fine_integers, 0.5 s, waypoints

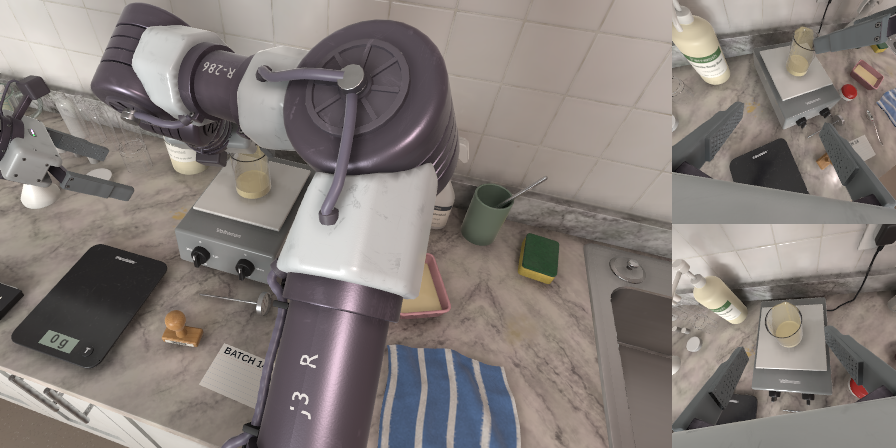R 626 67 250, 65 16 -74, 23 -97 0, 104. L 521 229 235, 58 -41 -71, -57 -82 0, 104. Camera 156 -230 665, 65 17 -74, 29 -96 4
62576,6735,24951,-28361,-3287,-10886,10400,52115,22914,23550,25794,-8133,10695,10369

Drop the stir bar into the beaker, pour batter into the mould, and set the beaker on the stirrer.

61090,6358,27954,-28410,-3277,-10828,10400,52111,22901,23560,25794,-8131,10694,10369
